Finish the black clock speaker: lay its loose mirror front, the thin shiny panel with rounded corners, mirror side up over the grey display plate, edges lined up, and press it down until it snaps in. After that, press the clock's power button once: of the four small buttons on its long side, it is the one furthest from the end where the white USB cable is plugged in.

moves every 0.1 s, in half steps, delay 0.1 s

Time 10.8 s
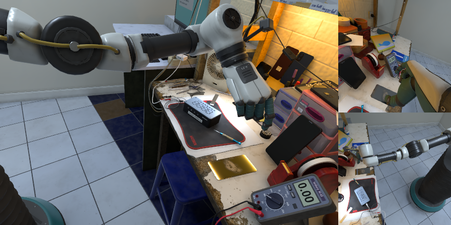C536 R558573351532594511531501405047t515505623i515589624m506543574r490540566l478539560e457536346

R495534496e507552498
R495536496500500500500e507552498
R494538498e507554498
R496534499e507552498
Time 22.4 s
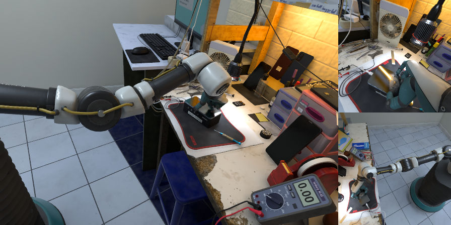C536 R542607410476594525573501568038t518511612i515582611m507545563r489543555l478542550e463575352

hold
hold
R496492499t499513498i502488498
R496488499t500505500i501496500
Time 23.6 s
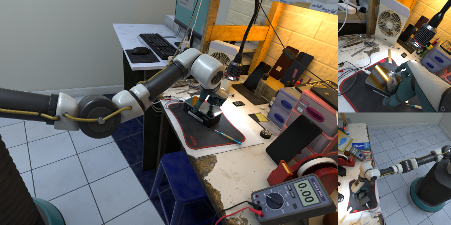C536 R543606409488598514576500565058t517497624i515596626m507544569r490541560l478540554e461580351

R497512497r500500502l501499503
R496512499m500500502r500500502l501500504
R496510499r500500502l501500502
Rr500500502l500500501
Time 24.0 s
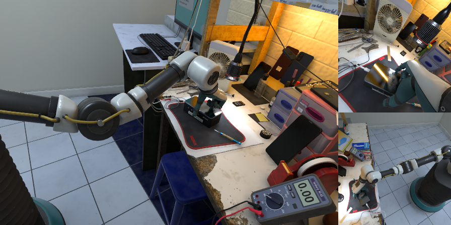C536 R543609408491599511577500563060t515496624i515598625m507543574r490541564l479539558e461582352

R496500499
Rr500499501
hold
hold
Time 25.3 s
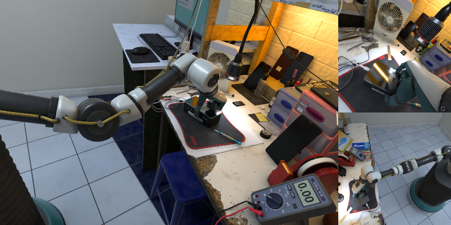C536 R544610408491599511577500563045t515506624i515589625m507544574r490540565l478539559e461582351

Rt500509500i501489499m500500497r500500497
Rt500514499i501484498m500500497r500500497l501500498
R496500499t500515499m500500497l500500498
Rm500500497r500500497l500500498
Rm500500497l500500498
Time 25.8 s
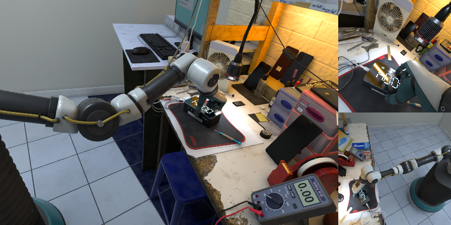C536 R544610408491599511577500563042t515507625i515586625m507544568r490540561l479540555e460582351

Rm500500497r500501497l500501498
hold
Rm500501497r500501498l500501498
Rt500510500i501490500m500500499l500500499
Rt500502500i500498500m500500501r500500501l500500501
R496492499t500498500i500502501
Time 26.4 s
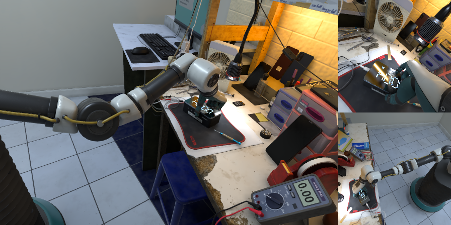C536 R544610408491599511577500563043t515507625i515586625m507544564r490541557l478541552e460582351

R496476499t500496500i500503501
R497458497t500493501i500507501m500500501r500499501l500499501
R491436495t500487500i500512500m500499505r500498503l500500502
R485430490501500496500t500490500m500500506r500498503
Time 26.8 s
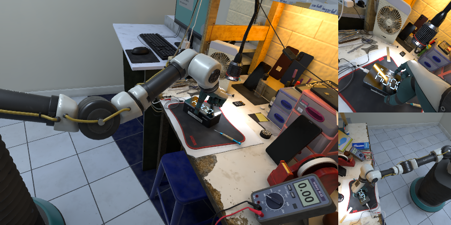C536 R544605408491599511577500563052t515501625i515593626m507544566r490541559l478540554e461581352

R476436488501500486500m500500506r500501504l501500502
R467450483502502476500m500500504r500501504
R457456480502502468500m500500503l500500502
R454460478504502467500l500500502
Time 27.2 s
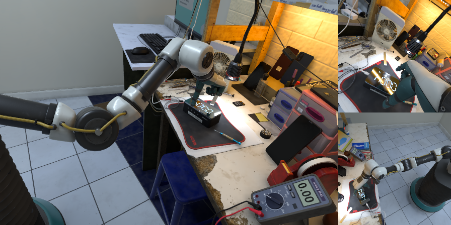C536 R539594406503599512577490563064t515493625i515601625m507543573r490540564l479540556e461584345

R455466479503500471500r500500502
R460470483503500474500l500500502
R469476488501500480500
R476482491501500486500
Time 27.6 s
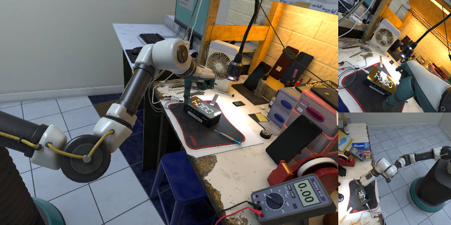C536 R532587402523596514574473562064t515493625i515601625m507544574r490540566l478540558e461590327

R485490496l501499501
hold
hold
hold
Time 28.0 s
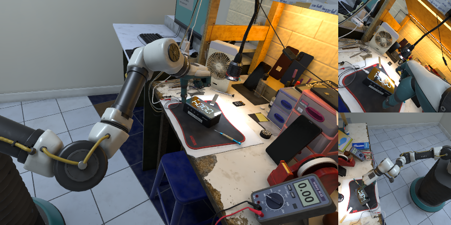C536 R530586401528595514573470562064t515493625i515601625m507544574r490540566l479539559e461589321

hold
hold
hold
hold
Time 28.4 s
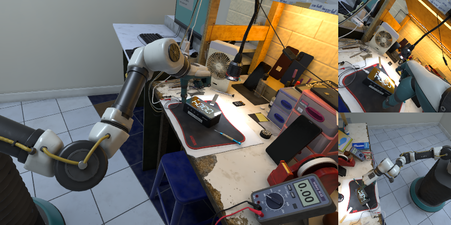C536 R530586401527595514573470562064t515493625i515601625m507544574r490540566l479539559e461589321

hold
hold
hold
hold
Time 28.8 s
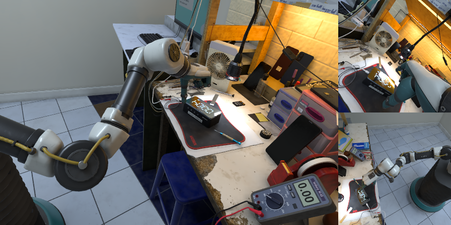C536 R530586401527595514573470562064t515493625i515601625m507544574r490540566l479539559e461589321

done
